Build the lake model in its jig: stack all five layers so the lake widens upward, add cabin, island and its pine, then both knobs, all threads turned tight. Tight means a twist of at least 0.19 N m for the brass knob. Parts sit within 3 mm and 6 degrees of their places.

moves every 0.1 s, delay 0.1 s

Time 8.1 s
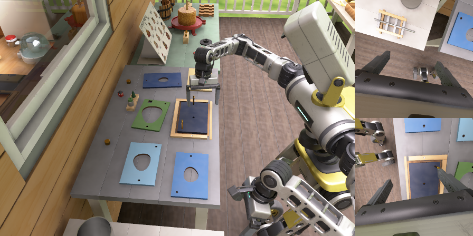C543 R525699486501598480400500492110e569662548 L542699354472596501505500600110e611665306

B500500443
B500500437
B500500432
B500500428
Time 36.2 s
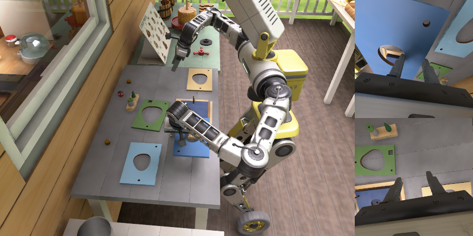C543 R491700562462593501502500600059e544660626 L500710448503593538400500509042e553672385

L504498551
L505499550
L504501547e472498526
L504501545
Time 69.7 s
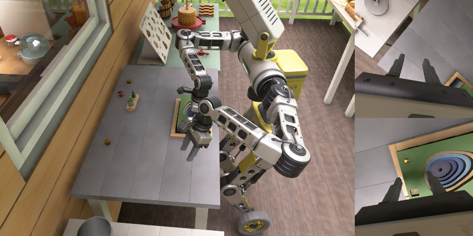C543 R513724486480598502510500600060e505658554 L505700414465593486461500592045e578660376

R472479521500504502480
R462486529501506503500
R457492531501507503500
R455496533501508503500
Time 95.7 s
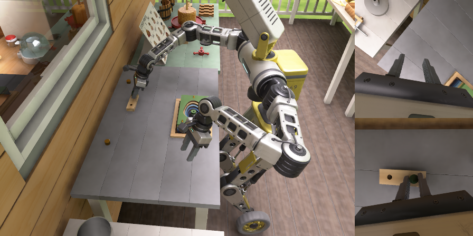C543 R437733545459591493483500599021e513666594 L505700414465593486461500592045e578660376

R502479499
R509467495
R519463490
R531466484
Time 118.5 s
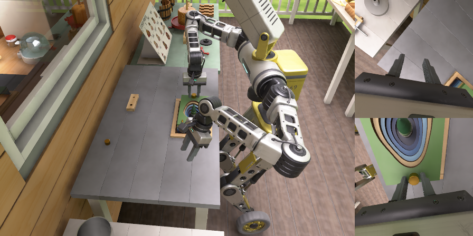C543 R517723530500600500401500488032e517655601 L505700414465593486461500592045e578660376

R500500500500441500500
R500500500500441500500
R500500500500440500500e500500499
R500500500500440500500
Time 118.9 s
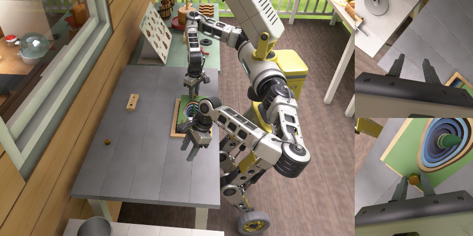C543 R517723530500600500445500416032e517656601 L505700414465593486461500592045e578660376

R500499500500441500500
R500500500500441500500e500500499
R500500500500440500500
R500500500500444500500
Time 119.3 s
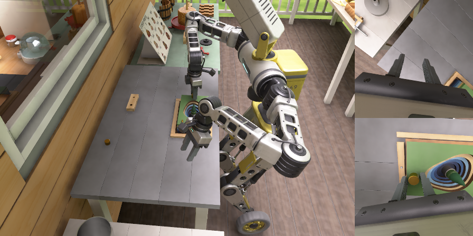C543 R517723530500600499529500404032e518656601 L505700414465593486461500592045e579660376

R500500500500465500500
R500500500501487500500
hold
hold
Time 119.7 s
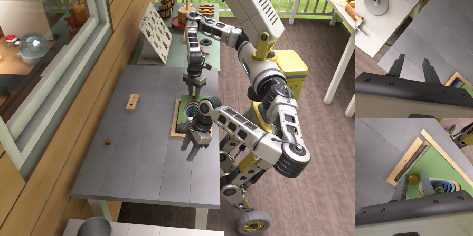C543 R517723530500600499574500432032e517656601 L505700414465593486461500592045e579660376

R500500501500500500486
hold
R500500500
hold
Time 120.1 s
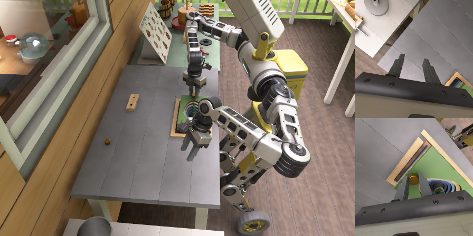C543 R517723530500600500574500433024e517656601 L505700414465593486461500592045e579660376

R500500500500504500500
R500500500500525500492e500497499
R500500500500547500500
R500500500500557500500
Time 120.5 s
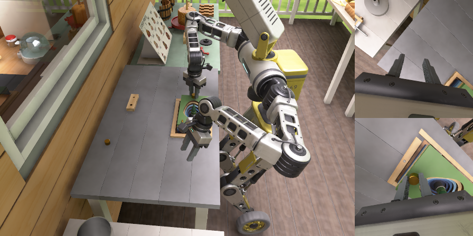C543 R517723530500600500570500428024e517656601 L505700414465593486461500592045e578660376

R500500500500559500500e500499499
R500500500500559500500
R500500500500560500500
R500500500500560500500e500499499
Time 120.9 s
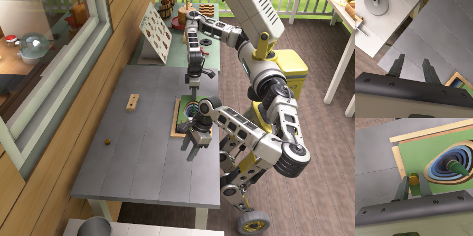C543 R517723530500600500484500401024e517655601 L505700414465593486461500592045e579660376

R500500500500560500500
R500500500500559500500e500498498
R500500500500559500500
R500500500500560500500
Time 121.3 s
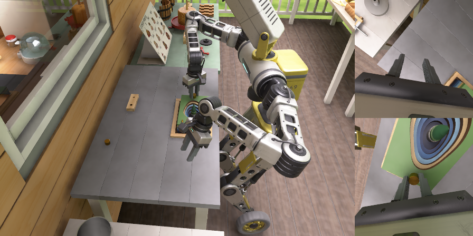C543 R517723530500600500414500449024e517655601 L505700414465593486461500592045e579660376

R500500500500560500500e500498498
R500500501500559500500
R500500501500559500500
R500500501501560500500e500496500
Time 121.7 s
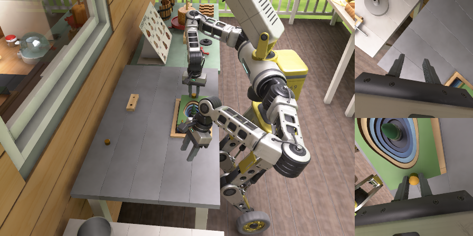C543 R517723530500600500406500533024e517654601 L505700414465593486461500592045e578660376

R500500500501560500500
R500500500500560500500
R500500500500559500500
R500500500500559500500e500497499
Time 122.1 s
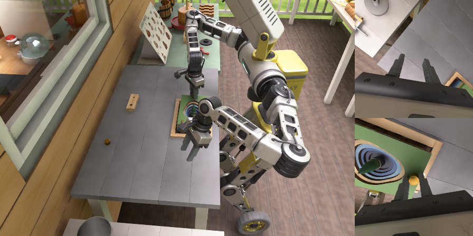C543 R517723530500600500465500594024e518654601 L505700414465593486461500592045e578661376

R500500500500560500500
R500500500500560500500
R500500500500559500500
R500500500500559500500e500497499
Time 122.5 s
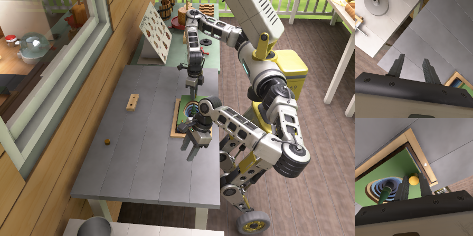C543 R517723530500600500549500587024e518653601 L505700414465593486461500592045e578661376

R500500500500556500500
R500500500500536500500
hold
R500500500500502500500
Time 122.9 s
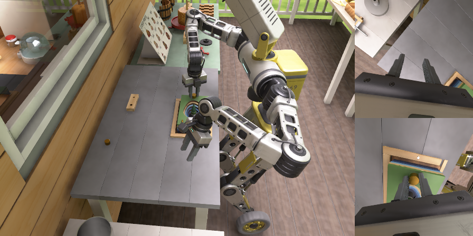C543 R517723530500600500595500532024e518653600 L505700414465593486461500592045e578660376

hold
R500500500500500500510
R500500500500500500508
hold
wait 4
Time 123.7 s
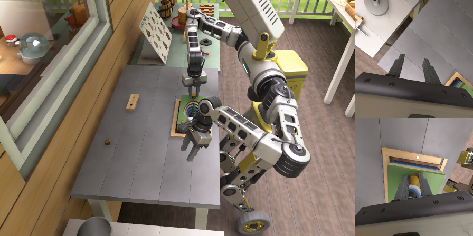C543 R517723530500600500595500530032e518653600 L505700414465593486461500592045e578660376

hold
R500500500500496500500
R500500500500476500500
R500500500500454500500e500499499
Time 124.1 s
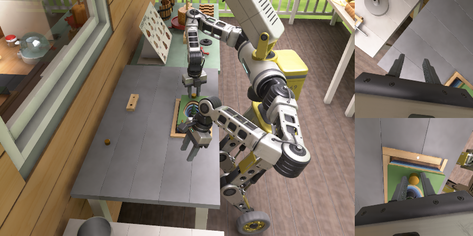C543 R517723530500600500595500532032e518653600 L505700414465593486461500592045e578660376

R500500500500443500500
R500500500500441500500
R500500500500440500500
R500500500500440500500e500500500
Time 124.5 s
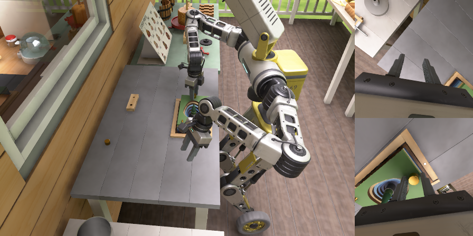C543 R517723530500600500548500588032e518653601 L505700414465593486461500592045e578660376

R500500500500441500500
R500500500500441500500
R500500500500440500500
R500500500500440500500e500499499
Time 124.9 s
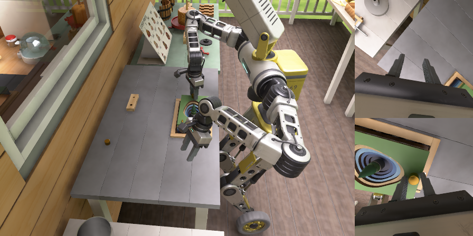C543 R517723530500600500453500588032e517654601 L505700414465593486461500592045e578660376

R500500500500441500500
R500500500500441500500
R500500500500440500500
R500500500500440500500e500499500
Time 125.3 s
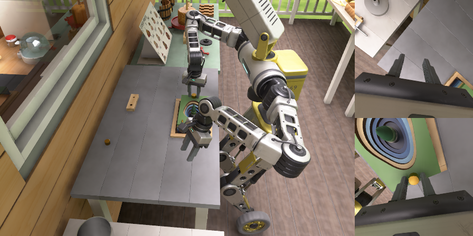C543 R517723530500600500402500521032e517654601 L505700414465593486461500592045e578661376

R500500500500441500500
R500500500500441500500
R500500500500441500500
R500500500500440500500e500501499
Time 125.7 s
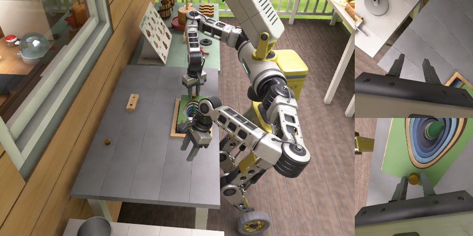C543 R517723530500600500421500438032e517655601 L505700414465593486461500592045e578660376

R500500500500440500500
R500500500500441500500
R500500500500441500500e500499499
R500500500500440500500
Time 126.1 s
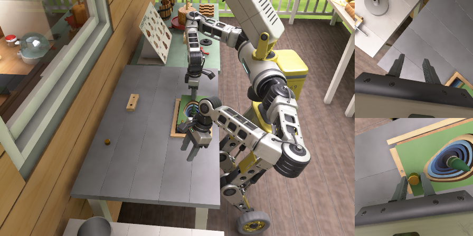C543 R517723530500600500496500400032e518656601 L505700414465593486461500592045e578660376

R500500500500440500500
R500500500500445500500
R500500500500465500500
R500500500
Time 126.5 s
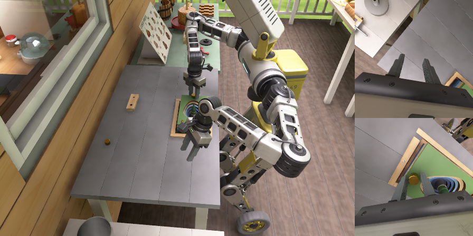C543 R517723530500600499570500429032e518656601 L505700414465593486461500592045e579660376

R500500500501498500500
hold
R500500500500500500500
hold
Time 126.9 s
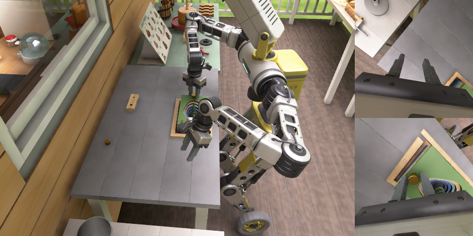C543 R517723530500600500574500432032e517656601 L505700414465593486461500592045e579660376

R500500500500500500486
hold
hold
hold
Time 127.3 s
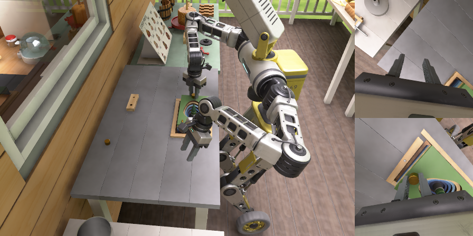C543 R517723530500600500574500432024e517656601 L505700414465593486461500592045e579660376

R500500500500504500500
R500500500500524500493e500497499
R500500500500546500500
R500500500500557500504
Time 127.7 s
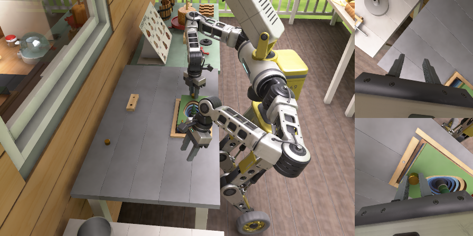C543 R517723530500600500556500417024e517656601 L505700414465593486461500592045e579660376

R500500500500560500500e500499499
R500500500500560500500
R500500500500559500500e500498499
R500500500500559500500
